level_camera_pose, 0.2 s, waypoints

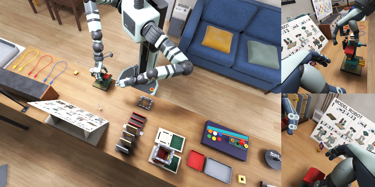R -203 967 617, 31 94 -12, -42 2 -91, 64, tips 12 1 104, 20 77 105, 5 78 105, -8 34 55. L -71 953 568, -23 81 53, 91 -1 42, 64, tips 12 -1 104, 20 -77 106, 6 -78 105, -8 -34 55. Base. Camera 1154, 5 89 45, 100 -6 0
R449742404531594488458502409064t500500500i500500500m500500500r500500500 L482738392477581553591499542064t500500500i500500500m500500500r500500500 B500500500

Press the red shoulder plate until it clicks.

R447742401536592485458502409065t500501500 L482738392477581553591499542063
